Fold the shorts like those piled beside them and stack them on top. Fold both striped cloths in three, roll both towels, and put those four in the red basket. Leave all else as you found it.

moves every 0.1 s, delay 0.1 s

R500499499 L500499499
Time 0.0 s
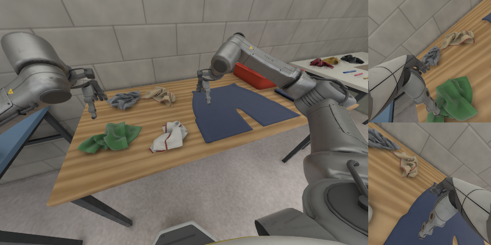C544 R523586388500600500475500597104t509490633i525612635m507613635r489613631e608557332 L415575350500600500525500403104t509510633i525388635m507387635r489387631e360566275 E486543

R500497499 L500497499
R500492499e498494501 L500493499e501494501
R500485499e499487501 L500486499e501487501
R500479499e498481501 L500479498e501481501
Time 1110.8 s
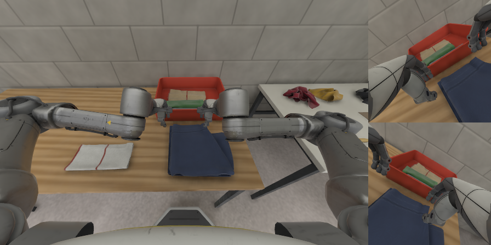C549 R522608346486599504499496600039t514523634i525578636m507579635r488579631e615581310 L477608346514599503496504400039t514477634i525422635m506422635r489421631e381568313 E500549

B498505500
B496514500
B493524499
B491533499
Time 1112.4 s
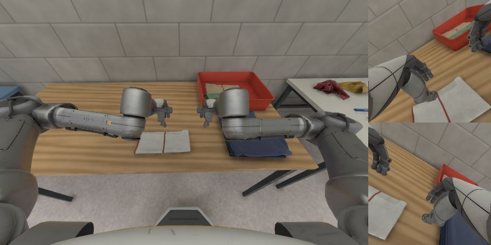C549 R522608346486599504499496600039t514523634i525578636m507579635r488579631e619581311 L477608346514599503496504400039t514477634i525422635m506422635r489421631e384568313 E500549

B486548500
B488541500
B491532500
B494522499
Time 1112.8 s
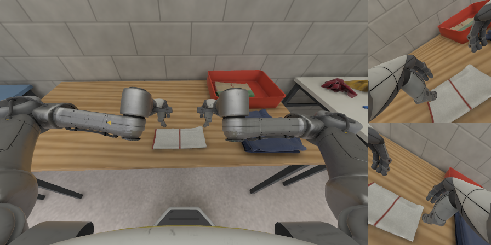C549 R522608346486599504499496600039t514523634i525578636m507579635r488579631e618581311 L478608346514599503496504400039t514477634i525422635m506422635r489421631e383568313 E500549

B496513499
hold
hold
hold
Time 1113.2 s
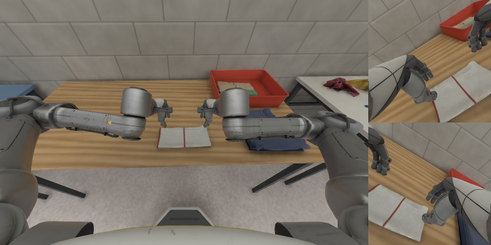C549 R522608346486599504499496600039t514523634i525578636m507579635r488579631e616581310 L478608346514599503496504400039t514477634i525422635m506422635r489421631e381568313 E500549

hold
hold
hold
B492501500
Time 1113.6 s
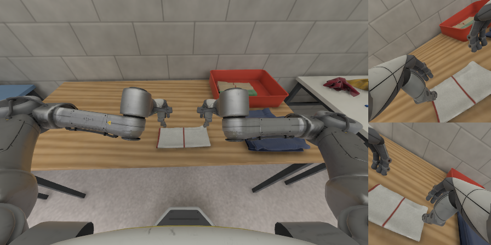C549 R522608346486599504499496600039t514523634i525578636m507579635r488579631e616581310 L477608346514599503496504400039t514477634i525422635m506422635r489421631e381568312 E500549

B479501500
B468502500
B470502500
B482501500
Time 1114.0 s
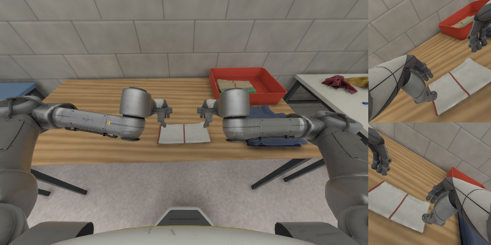C549 R522608345486599504499496600039t514523634i525578636m507579635r488579631e616581312 L477608345514599503496504400039t514477634i525422635m506422635r489421631e381568314 E500549

hold
hold
hold
hold
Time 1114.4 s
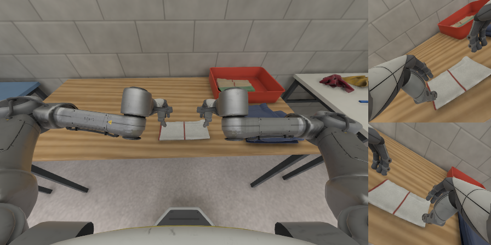C549 R522609346486599503499497600039t514523634i525578636m507579635r488579631e615581309 L477609346514599502496503400039t514477634i525422635m506422635r489421631e380568311 E500549

hold
hold
hold
hold
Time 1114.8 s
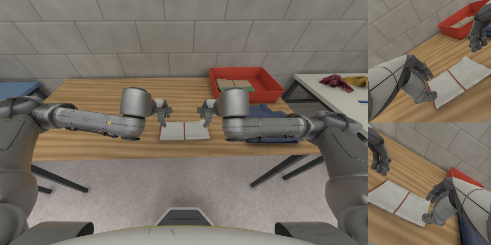C549 R522608346486599504499496600039t514523634i525578636m507579635r488579631e616581311 L477608346514599503496504400039t514477634i525422635m506422635r489421631e381568313 E500549

hold
hold
R500508499t500499500i500501500m500501500r500502500 L499508497t500501500i500498500m500499500r500498500
R499518500 L499518497
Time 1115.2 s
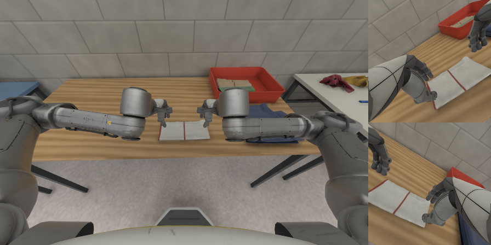C549 R522608346486599504499496600039t514523634i525578636m507579635r488579631e615581310 L477608346514599503496504400039t514477634i525422635m506422635r489421631e381568312 E500549

R499524500501499500500i500501500 L499524498501499500500m500499500
R500524500t500499500 L499524498t500501500
R500523499 L498523497
R499523499 L498523496
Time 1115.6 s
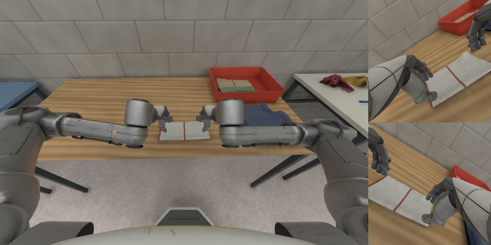C549 R522618346486599504498495600041t514522634i525579636m507579635r488580631e616587307 L477618345514599504497504400041t514478634i525420635m506420635r489419631e380575310 E500549

R499523500 L498523497501499499500e499515493
R499522500501499500500 L499522498
R500514500 L499513498
R500504499 L500504498
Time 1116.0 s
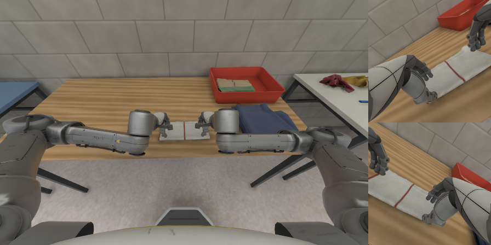C549 R521627347486599505497495600041t514522634i525579636m507579635r488580631e616593304 L476627345514599505498505400042t514478634i525420635m506420635r489419631e380582307 E500549

hold
hold
R499507498e500501499 L501506499
R499514497 L501513498
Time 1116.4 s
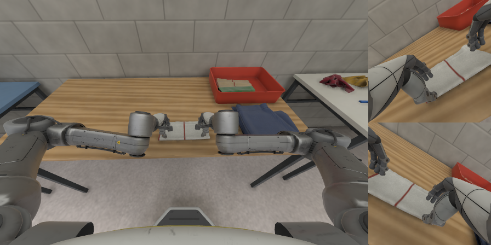C549 R521627347486599505497495600041t514522634i525579636m507579635r488580631e616594304 L476627345514599505498505400042t514478634i525420635m506420635r489419631e380583307 E500549

R500517497 L501518497
R500516497 L500517496
R500513498 L500514497
R500510498 L500510499
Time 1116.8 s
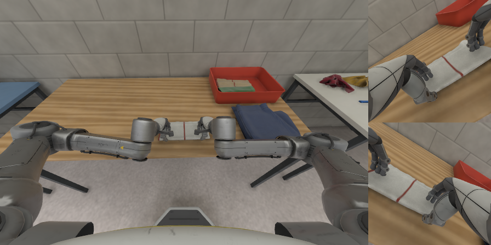C549 R521635346486599505497495600041t514522634i525579636m507579635r488581631e616597301 L476635344514599505498505400042t514478634i525420635m506420635r489419631e380587305 E500549

R500508499 L500508499
R500508499 L500508499
R500507499 L500506499
R500505499 L500504499
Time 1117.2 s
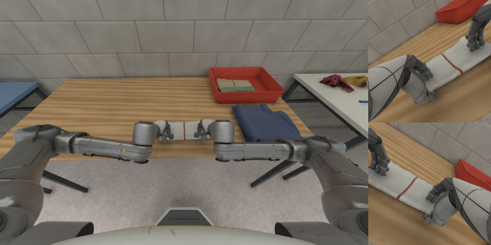C549 R521639346486599505497495600041t514522634i525579636m507579635r488581631e616600300 L476639344514599505498505400042t514478634i525420635m506420635r489419631e380590304 E500549

R500503499 L500503499
R500503499 L500503499
L500502499
hold
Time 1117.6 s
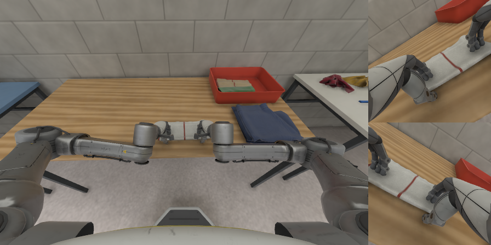C549 R521640346486599505497495600041t514522634i525579636m507579635r488580631e616601299 L476640344514599505498505400042t514478634i525420635m506421635r489419631e380591303 E500549

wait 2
R500500500501500500500t500502500i500498500m500499500r500499500 L500500500501500500500t500499500i500501500m500501500r500502500
R500500501502500501500t501505500i500494500m500495500r500495500 L500500501502500500500t501496500i500505500m500504500r500505500e501499501
R500501502502501501500 L500500502502500500500m500504500e501499501
R500501503503501500500t501505500i500494500m500495500r500495500 L500501502502500500500i500505500m500504500r500505500e501501500
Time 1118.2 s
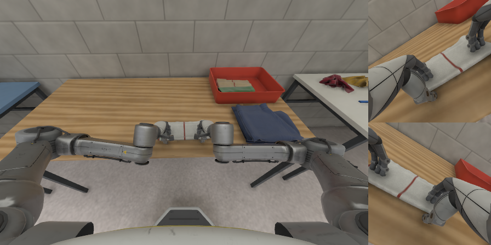C549 R521640346486599506497493600036t514524634i525576636m507577635r488578631e616601299 L476640344514599506498507400038t514477634i525423635m506423635r489423631e380591304 E500549

R500501503503500500500t501505500i500494500m500495500r500496500 L500501502503499500500t501496500i500505500m500505500r500505500e501502500
R500501502503500500500t501505500i500494500m500495500r500496500 L500501502i500505500r500505500e501503500
R500502502503500500500t501505500i500494500m500495500r500496500 L500501503503500500500t501496500i500505500m500504500r500505500e501503499
R500502503503500500500t501506500i500494500m500495500r500496500 L500502503t501495500i500505500m500505500r500505500
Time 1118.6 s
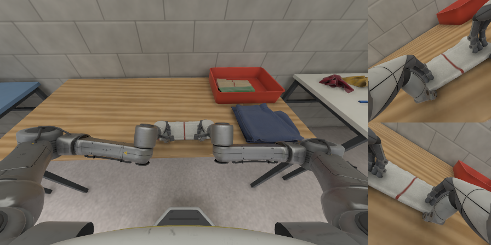C549 R521640348486599510498490599026t515527635i525568636m507570635r488572631e616602299 L477640346514599509498509400030t514475634i525429635m506428635r489429631e381591304 E500549

R500502503503501500500i500494500m500495500r500496500 L500502503503500500500i500505500r500505500
R500502503503501500500t501506500i500494500m500495500r500496500 L500502503503499500500t501495500i500505500m500505500r500505500
R500502502503500500500t501506500i500494500m500495500r500496500 Lt501495500i500505500m500505500r500505500
R500502502503500501500t501506500i500494500m500495500r500496500 L499502502502499500500t501494500i500505500m500505500r500505500
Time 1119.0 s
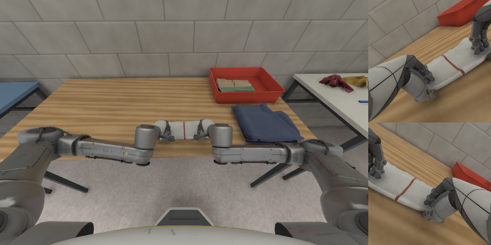C549 R521640349486598513498487599015t515532635i525561636m507564635r488567631e615603299 L477640347514598512498513401021t515472634i525435635m506434635r489435631e381592304 E500549

R501502502503500501500t501506500i500493500m500495500r500495500 L499502503503500500500t501494500i500505500m500505500r500505500
R501502502503501500500t501506500i500493499m500495500r500495500 L500502503503500500500t501494500i500505500m500505500r500505500
R500502502t501506500m500495500r500495500 L500502502503500500500t501495500i500505500m500505500r500505500
R500502501t501507500m500494500r500495500 L500502502t501494500i500506500m500505500r500505500
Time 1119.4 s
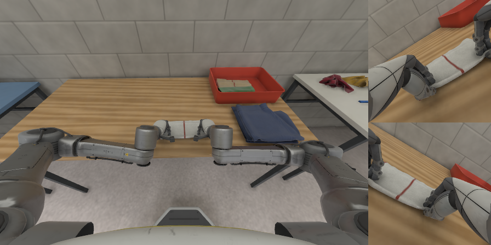C549 R521640350485598517499483599003t516537635i525553635m507559636r488561631e615604298 L477640348514598515499515401009t516466634i525441636m506440635r489441631e381593303 E500549

Rt501508499i499498499m500494499r500495500 L500502502502499499500t501494500i500506499m500505500r500505500
Rt501504499m500493499r500495500 Lt501494500i500506499m500505500r500505500
Rt502518494i497491497m499495497r500494500 Lt501493500m500506500
Rt504531487i495484493m499491495 L500502500t501490497i499505498m500503498
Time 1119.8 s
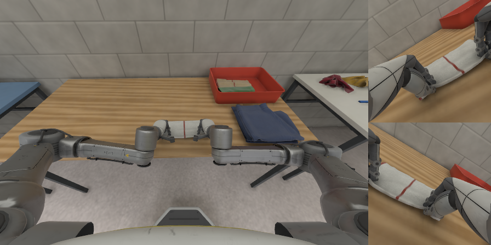C549 R521640350486597517499483598000t516538636i525553635m507556637r488555631e615604298 L477640348515597517500517402003t516463635i526446636m506444636r489447632e381594303 E500549

Rt505541481i494479490m499489493 Lt503475491i496512495m500508496
Rt505540481 Lt505462483i494518491m499512493
Rt505540481i493482491 Lt505460481i494520490m499513493
Rt505540481 Lt505460481
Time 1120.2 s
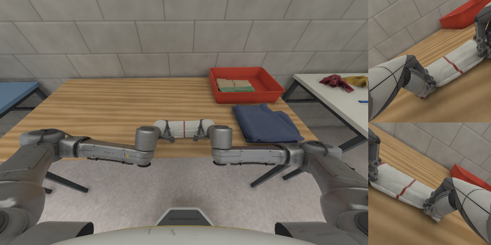C549 R521640350486597517499483598000t517539635i525551635m508555636r488552632e615604298 L477640348515597517500517402000t517461635i525448635m507446636r489449632e381594303 E500549

Rt505540481i494481490 Lt505461481m498512494
Rt505540481 Lt505461481
Rt505539481 Lt505461481
Rt505539481 Lt505461481
Rt505539481 Lt505461481
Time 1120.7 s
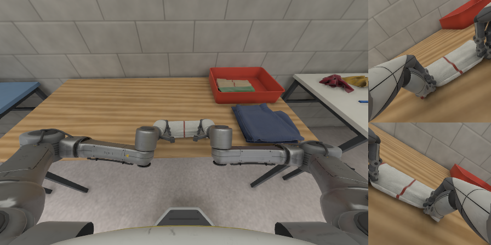C549 R521640350486597517499483598000t517540635i526552635m508556636r488552632e615604298 L477640348515597517500518402000t517460635i526448635m508446635r489449632e381594303 E500549

Rt505538482i494481490 Lt505462482i494520490m497511494
R501501499499500500500t502525489i497493496m498499497r500508501e502495502 L499501499499500501500t502476490i497507497m498501498r499491501
R501500499498499500500t498496498i501518502m499514500r500523502e502494503 L499500499498501501500t498505499i501484502m500480502r499474502
R500499500497499500500t496475499i501533501m499529501r500534501 L499500499497501500500t496524499i501470501m500465502r500464501
R500497499t495468500i500536500m499525500r501526499 L499498499497500500500t495531500i500467499m500470501r501476499
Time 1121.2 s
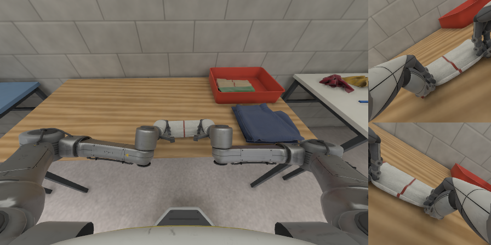C549 R521640350486598515498484599004t517542633i526561636m507564635r488566633e615602298 L476640348514598515499516401005t517459634i525440637m507436636r488432633e381593303 E500549

R500496499498500500500t496476500i499521498m499518499r501515498 L500497499498500500500t496526500i499478498m498479497
R500497498498500500500t498485499i499506499m499508499r500507498 L500497498498500500500t497516499m499493498r500495498
R500496499498500500500r500503500 L500496498498500500500t499510499m500499500
R500495499498500500500t500499500 L500495499498500500500t500502499
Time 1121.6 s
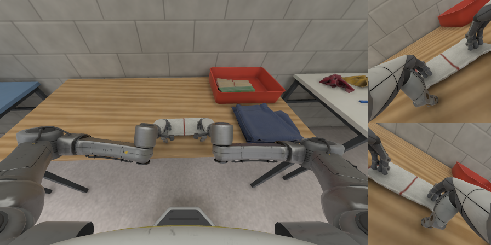C549 R521639349486598512498488599061t512511634i525589635m506588635r489589631e616601299 L476639347514598512499512401063t512490634i525412635m506409635r489413631e381592303 E500549

R500494499498499500500t500503501 L500494500498501500500t500497500r500499500
R500494499498499500500 L500494499t501495501m500501500
R500495499498500500500 L500494499498500500500
R500495499498500500500t500501500 L501495499498500500500
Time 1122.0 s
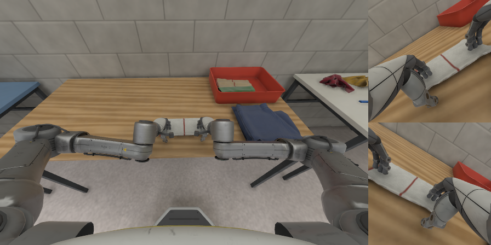C549 R521637349486599509497491600060t512513634i525588636m506589635r489589632e616599300 L476637347514599509498510400061t512488634i525412635m506411636r489411631e380590304 E500549

R500495499498500500500 L501495499498500500500t500499500
R500494499498500500500 L500495499498500500500
R500494499498500500500 L500494499498500500500
R500494499 L500494499498501500500
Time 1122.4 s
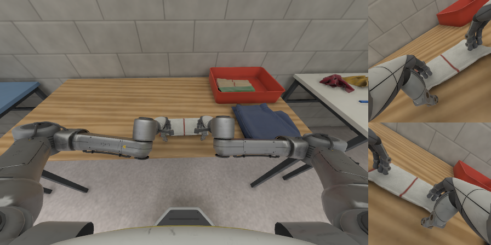C549 R521635349485599506497494600059t512513634i525588636m506589635r489589632e616598301 L476635347514599506498506400059t512487634i525412635m506412636r489411631e380588305 E500549

R500495499498499500500 L500494499
R500495499 L500495499498500500500
hold
hold
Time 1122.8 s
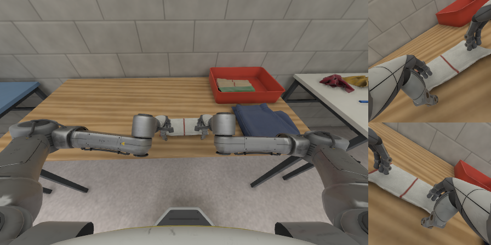C549 R521633349485599503497496600059t512513634i525588636m506589635r489589632e616596302 L477633347514599503497503400059t512487634i525412635m506412636r489411631e380586306 E500549

hold
hold
R500501504499500499500t500501500i500499500m500499501r500499500 L500501504r500501500e501496502
R500503509t500504500i500497500m500499500 L500503509t500499500i500501500m500501499
R500505512499500500500t500501500i500499500 L500505511
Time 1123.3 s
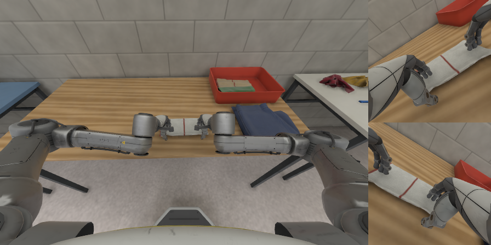C549 R521634350486599503496497600058t512514634i525588636m506588636r489589632e616596303 L476634348514599503497503400059t512487634i525412635m506412636r489411631e380586307 E500549

R500506511 L500505510499500500500m500501500
R500505506 L500505506
R500506501 L500506501
R500507499 L500507499
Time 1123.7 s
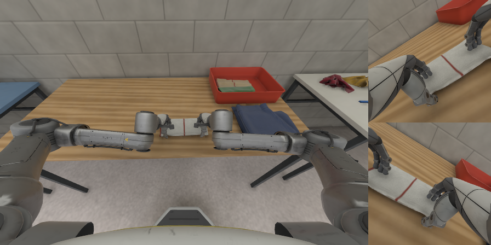C549 R521637354486599502496498600056t513515634i525587636m506588635r489588632e615596303 L476637352514599502497502400057t513486634i525412635m506413635r489412631e381585307 E500549

R500507499e500501500 L500507499
R500506499 L500506499
R500504499 L500505499
R500503499 L500503499
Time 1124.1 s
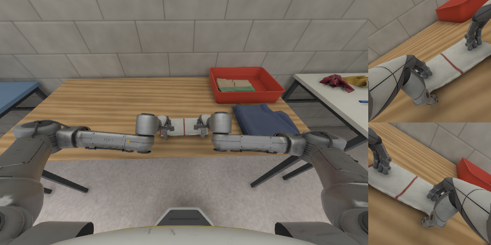C549 R521639354486599502496498600056t513515634i525587636m506588635r489588632e615597303 L476639352514599502497502400057t513486634i525412635m506413635r489412631e381587306 E500549

R500503499 L500503499
R500502499 L500502499
hold
hold
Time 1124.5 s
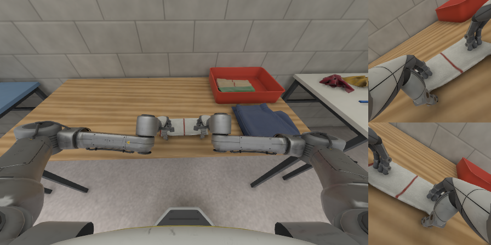C549 R521640354486599502496497600056t513515634i525587636m506588635r489588632e615597302 L476640352514599503497503400057t513486634i525412635m506413635r489412631e381588306 E500549

R500501500t501503500i500496500m500497501r500496500 L500501500t501497500i500504500m500503500r500503500
R500501501t501504500i500495500m500496501r500495500 L500501501500500500500t501495500i500505500m500505500r500505500
R500501502500500500500t501504500i500495500m500496501r500495500 L500501502i500505500r500505500
R500501502t501504500i500494500m500495500r500495500 L500501502500500500500t501496500i500505500m500504500r500505500
R500501502500500500500t501504500i500494500m500495500r500495500 L500501501t501496500i500504500m500504500r500505500
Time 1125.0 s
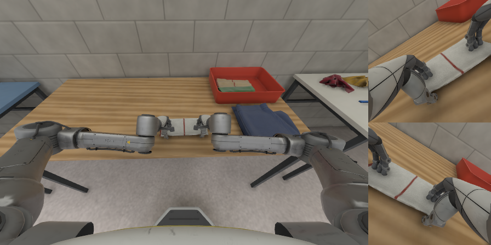C549 R521640355486599503496496600048t513518634i525582636m506584635r489583632e615597302 L476640353514599503497503400049t513482634i525417635m507417635r489416631e381588306 E500549

R500501502t501504500i500494500m500495500r500494500 L500501501501500500500i500504500m500504500r500505500
R500501501500500500500t501504500i500494500m500495500r500494500 L500501502t501496500i500504500m500504501r500505500
R500501501t501504500i500494500m500496500r500494500 L500501502i500504500m500504501r500505500
R500501501501501500500t501504500i500494500m500496501r500494500 L500501502t501496500i500504500m500504500r500505500
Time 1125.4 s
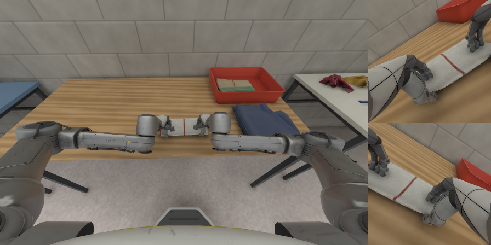C549 R521640356486599504496496600037t514523634i525574636m507578635r489577632e614597303 L477640354514599504497504400041t514479634i525423635m507421635r489422631e382588306 E500549

R500501502t501504500i500494500m500496501r500494500 L500501502t501496500i500504500m500504500r500505500
R500501502t501505500i500494500m500496501r500494500 L499501502501500500500t501496500i500504500m500504500r500505500
R500501502t501505500i500494500m500495500r500494499 L499501502t501496500i500504500m500504500r500505500
R500501502500500500500t501505500i500493500m500495500r500494499 L500501502t501496500i500504500m500504500r500505500
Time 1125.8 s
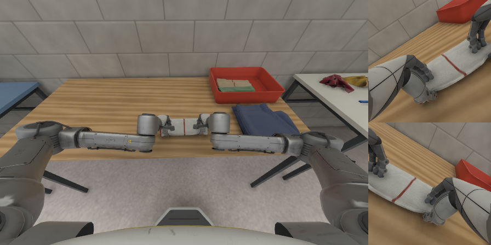C549 R521640357486599505497495600026t515527634i525567636m507573635r489571632e614598303 L476640355514599505497505400032t514475634i525428635m507426635r489428631e382588306 E500549

R501501502t501505500i500493500m500495500r499494500 L500501503t501495500i500504500m500504500r500505500
R501501502t501506500i500493499m500495500r499495500 L500501503501500500500i500504500m500504500r500505500
R501501502501500500500t501506500i500493499m500495500r500495500 L499501503t501494500i500504501m500504501r500505500e500498501
R500501502t501507500i500494500m500495500r500494500 L499501502t501494500i500504500m500504501r500505500
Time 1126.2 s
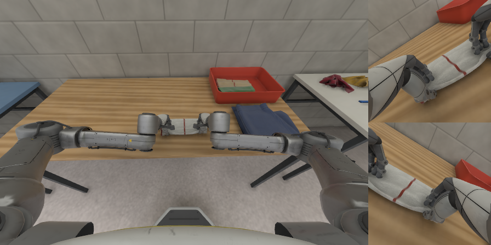C549 R521640359486599505497494600015t515532635i525558636m507567635r488564631e614598303 L477640356514599505497506400026t515474634i525433635m507431635r489434631e382588307 E500549

R501501502t501507499i499495499m500495500r500495500 L499501503501499500500t501493500i500505500m500504500r500505500
R501501502t501508499i499494499m500495500r500494500 L500501502t501493500i500506500m500505500r500505500
R501501502t501504499m500495500r500494500 L500501502t501493500i500506500m500505500r500505500
Rm500495500r500494500 Lt501491499i500507499m500505500r500505500
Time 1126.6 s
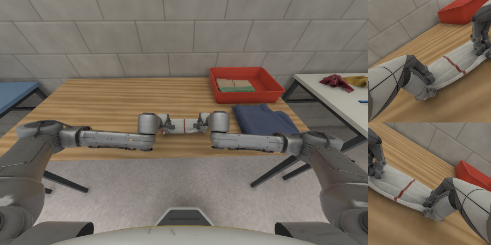C549 R521640360486599506497493600008t516534635i525555636m507562635r489558632e614598303 L477640357514599506498507400017t515470635i525438636m507435635r489440632e382588307 E500549

Rm500495500r500494499 Lt502490499i500508499m500506500r500506500
Rm500494500r500496499 Lt501495499m500506500r500506500
Rm500494499 Li499506499m500506499
Rt501506499i499499500m500499499 Li499506499m500507499
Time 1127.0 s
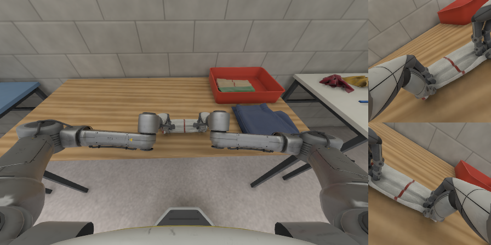C549 R521640360486599506497493600005t516533635i525553635m507557636r489552631e614598303 L477640358514599507498507400008t516466635i526444636m507440636r489446632e382588307 E500549

Rt502519495i498492497m499496498 Lt501494499i499501500m499502499
Rt504532488i496485493m499493496 Lt502481494i498506497m499505497
R501502499501500500500t505539482i494480490m499490495 Lt504468488i496513494m499509495
Rt505537482m499491495 Lt505463483i495518491m499511495
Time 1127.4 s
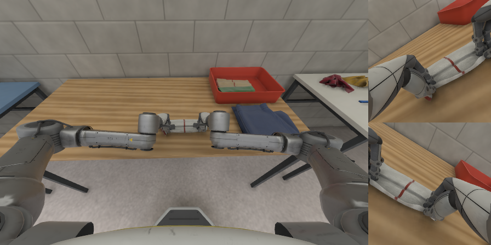C549 R521640360486599506497493600000t516538635i523553635m506554634r489552631e614598303 L477640358514599506498507400000t517462634i524448635m506443635r489447632e382588307 E500549

Rt505536483i496480490 Lt504465484
R501502500t504535484 Lt504465483i498520490
Rt504534484 Lt504466483
Rt504535483 Lt504467483m500509495
Rt504535484m501491496 Lt504467483
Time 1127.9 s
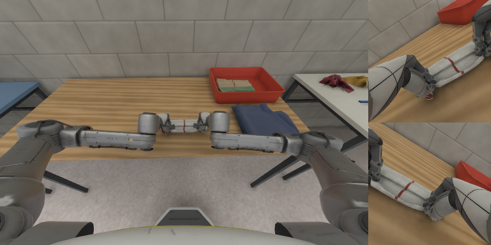C549 R521640360486599507497493600000t517540634i525552635m505554634r489552631e614598303 L477640358514599506498507400000t517458634i526446636m505445635r489448632e382588307 E500549

R501499499t504535484 L498499499501500500500t504467484
R501497498501501500500t504535483 L498496499t504467484
R501495498t504535483m499490495 L499494498502500500500t504467484
R501494498502500500500t504535483 L499493498t504467484
